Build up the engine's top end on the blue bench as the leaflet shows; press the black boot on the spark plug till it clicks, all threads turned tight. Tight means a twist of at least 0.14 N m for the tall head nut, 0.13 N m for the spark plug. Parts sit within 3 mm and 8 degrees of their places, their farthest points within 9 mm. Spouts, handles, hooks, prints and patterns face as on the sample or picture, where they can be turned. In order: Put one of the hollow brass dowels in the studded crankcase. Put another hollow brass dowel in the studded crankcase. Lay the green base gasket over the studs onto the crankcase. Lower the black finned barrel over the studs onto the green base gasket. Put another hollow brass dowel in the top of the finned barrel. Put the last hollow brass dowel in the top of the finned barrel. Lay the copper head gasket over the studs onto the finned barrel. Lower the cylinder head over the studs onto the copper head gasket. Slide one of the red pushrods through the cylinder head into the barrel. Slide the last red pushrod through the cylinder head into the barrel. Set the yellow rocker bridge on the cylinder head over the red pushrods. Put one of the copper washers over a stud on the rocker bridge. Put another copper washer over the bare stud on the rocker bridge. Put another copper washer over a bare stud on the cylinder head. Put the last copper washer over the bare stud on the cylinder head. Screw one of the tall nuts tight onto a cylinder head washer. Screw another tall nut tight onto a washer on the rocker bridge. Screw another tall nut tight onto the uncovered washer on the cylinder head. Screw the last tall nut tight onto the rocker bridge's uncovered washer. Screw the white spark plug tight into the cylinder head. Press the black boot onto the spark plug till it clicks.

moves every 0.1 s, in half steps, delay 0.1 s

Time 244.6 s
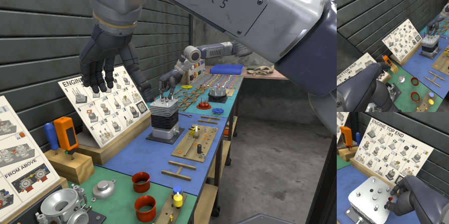C522 R495565473490596474403497525008t515530625i515563625m507543575r490540566l479539560e598513511 L479521339512598513572500431096t515523617i521383618m504383619r487383615l472385594e553510291

hold
R503476499t500498500i500502500
R502454505502500501500
R492460531508506497500
R480482557514510493500
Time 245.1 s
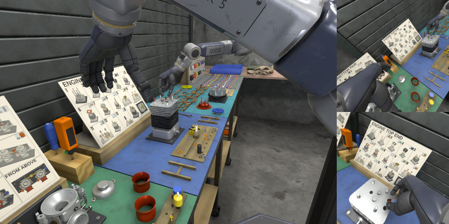C522 R495560474490596475403497525009t515529625i515564625m507543575r490540566l479539560e598511512 L479521339512598513572500431096t515523617i521383618m504383619r487383615l472385594e553510291

R469506578514510493500e471476491
R466524590514512493500e468482487
R464530594517512493500
R464528594517510493500
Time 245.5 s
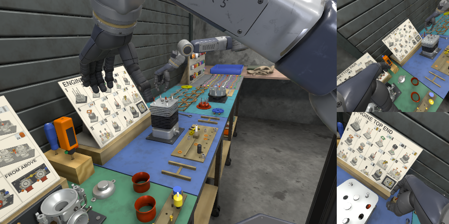C522 R488561490494599486405499532010t515529625i516565625m507543575r490540566l479539560e593506511 L479521339512598513572500431096t515523617i521383618m504383619r487383615l472385594e553510291

R467526588516510494500
R472526577513510495500
R482528551510508498500
R492528525507504499500
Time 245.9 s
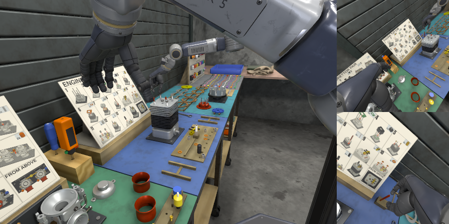C522 R480567510499600497408500539010t515529625i516565625m507543575r490540566l479539560e584506504 L479521339512598513572500431096t515523617i521383618m504383619r487383615l472385594e553510291

R500516509
R503504504
hold
hold
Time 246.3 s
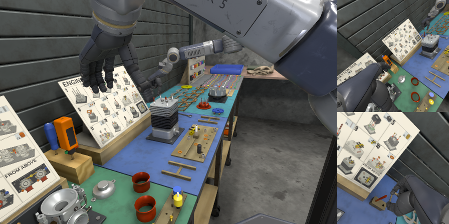C522 R479571513500600500409500541010t515529625i516565625m507543575r490540566l479539560e581507501 L479521339512598513572500431096t515523617i521383618m504383619r487383615l472385594e553510291

hold
hold
R495508496
R488516492
R490520493
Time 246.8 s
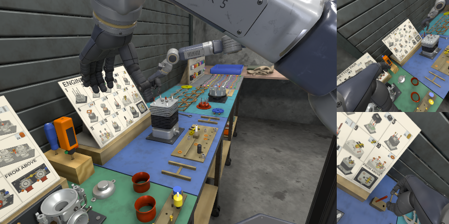C522 R478573512500600500409500541010t515529625i516565625m507543575r490540566l479539560e581508500 L479521339512598513572500431096t515523617i521383618m504383619r487383615l472385594e553510291

R496520498
R502520501
R504516500
R506508501
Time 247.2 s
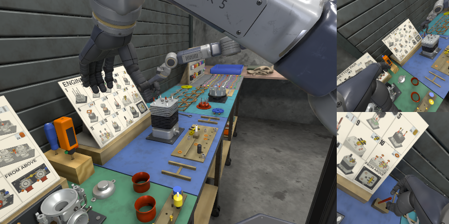C522 R476577512500600500409500541010t515529625i516565625m507543575r490540566l479539560e578510497 L479521339512598513572500431096t515523617i521383618m504383619r487383615l472385594e553510291

hold
hold
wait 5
R503496499t500506500i500495500
R503496499498500499500
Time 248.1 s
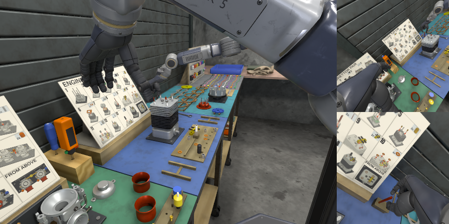C522 R476578512500600500409500541010t515529625i516565625m507543575r490540566l479539560e578510497 L479521339512598513572500431096t515523617i521383618m504383619r487383615l472385594e553510291

Rt500506500i500495500
Rt500506500i501495500
Rt500505500i501495500
Rt500505500i501495500
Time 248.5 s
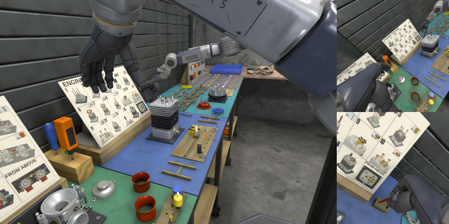C522 R476578512500600500409500541000t515536625i516558626m507543574r490540566l479539560e578510496 L479521339512598513572500431096t515523617i521383618m504383619r487383615l472385594e553510291

Rt500502499i500498499
Rt501507497i501494497m500500499r500500499l500500499
Rt501512495i501489495m500500497r500500497l500500497
Rt501515495i502486495l501500497
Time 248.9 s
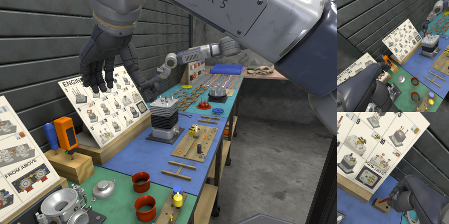C522 R476578512500600500409500541000t515538624i516557625m507543574r490540566l479539559e578510496 L479521339512598513572500431096t515523617i521383618m504383619r487383615l472385594e553510291

Rm500500497r500500497
Rm500500497r500500497l501501497
Rm500500497
R504494500m500500497r500500497
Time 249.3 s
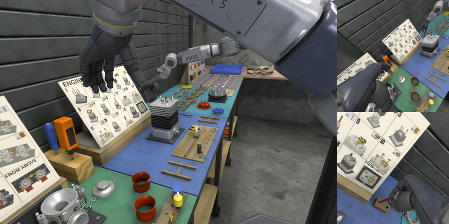C522 R476578512500600500409500541000t515539624i516556625m507544570r490540562l479540555e578510496 L479521339512598513572500431096t515523617i521383618m504383619r487383615l472385594e553510291

R504480500m500500497r500501497l500500498
R504464502e500478509
R504456502t502514495m500500497r500501497l500500498
R503452499
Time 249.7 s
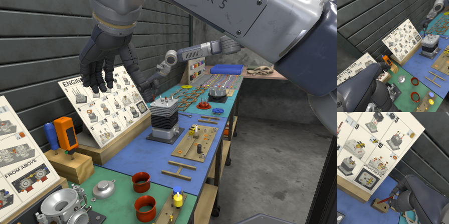C522 R476573512500600500409500541000t515539624i516556625m507544567r490540559l479540553e578508498 L479521339512598513572500431096t515523617i521383618m504383619r487383615l472385594e553510291

R504450500500496500500m500500497r500501498l500501498
R504444500500492500500
R510430489500482500500
R517418477500472500500m500501498r500501499l500501500e521468526
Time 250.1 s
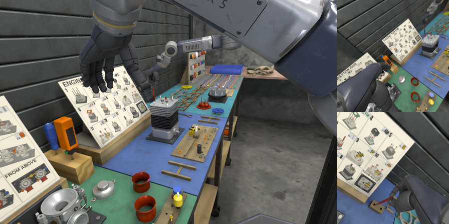C522 R477561511500600500407500536000t515539624i516556625m507544564r490541557l478541551e580503501 L479521339512598513572500431096t515523617i521383618m504383619r487383615l472385594e553510291

R531424455500470500500e532470531
R541436433498468499500e533480529
R547444425498468499500e530486525
R548448423498470499500e525484521
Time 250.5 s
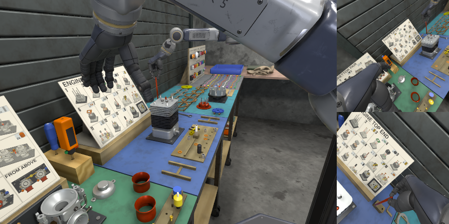C522 R483545500500600500401500513000t515539624i516556625m507545562r490542556l478542551e586497508 L479521339512598513572500431096t515523617i521383618m504383619r487383615l472385594e553510291

R546448422500470500500e521482517
R547446420498468499500e515482511
R547446420498468499500
R544452426498470499500
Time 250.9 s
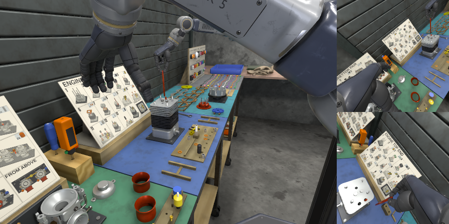C522 R493533483500600500401500490000t515539624i516556625m507545562r490542556l478542551e592493513 L479521339512598513572500431096t515523617i521383618m504383619r487383615l472385594e553510291

R537472440498476499500
R527496457498482499500
R516516476498490499500
R507526490
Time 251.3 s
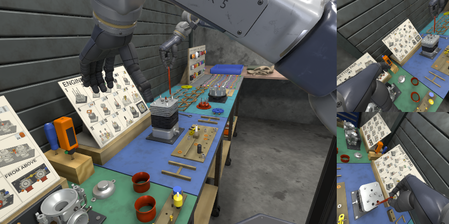C522 R500529471500600500404500473000t515539624i516556625m507545562r490542556l478542551e594492514 L479521339512598513572500431096t515523617i521383618m504383619r487383615l472385594e553510291

R504518500
hold
hold
R503498499
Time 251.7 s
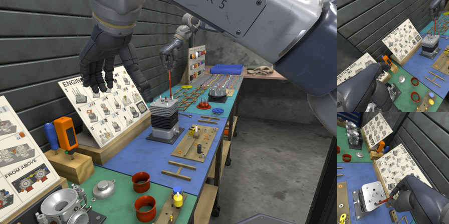C522 R501533470500600499404500473000t515539624i516556625m507545562r490542556l478542551e594495514 L479521339512598513572500431096t515523617i521383618m504383619r487383615l472385594e553510291

hold
hold
hold
R501500503
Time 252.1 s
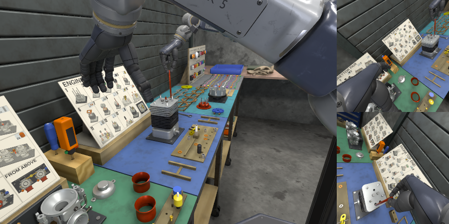C522 R501532470500600499404500473000t515539624i516556625m507545562r490542556l478542551e594495514 L479521339512598513572500431096t515523617i521383618m504383619r487383615l472385594e553510291

Re498494499
hold
hold
hold
